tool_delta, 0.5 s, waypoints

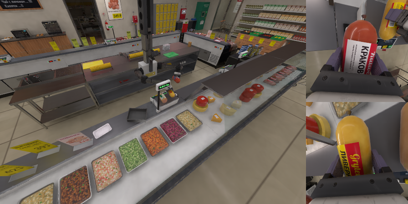R 262 1045 1255, 41 88 -25, -88 31 -35, 71. L 377 952 1483, -11 88 -47, -88 -30 -36, 73. Base. Camera 1257, 0 71 71, 100 0 0

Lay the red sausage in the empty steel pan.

R486512535500500500523 L502500497500500500491 B500500500
